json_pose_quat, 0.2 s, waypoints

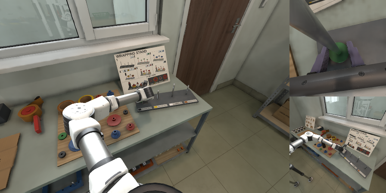R 896 163 35, 59 25 -77, 41 -91 1, 40. Base. Camera 252 16 660, 72 15 -67, 20 -98 0
{"arm": {"position": [0.896, 0.163, 0.035], "rotation": [0.065, -0.919, -0.200, -0.335], "gripper": 0.040}, "base": [0.000, 0.000, 0.000]}

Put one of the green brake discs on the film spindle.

{"arm": {"position": [0.895, 0.164, 0.029], "rotation": [0.066, -0.918, -0.200, -0.335], "gripper": 0.061}}
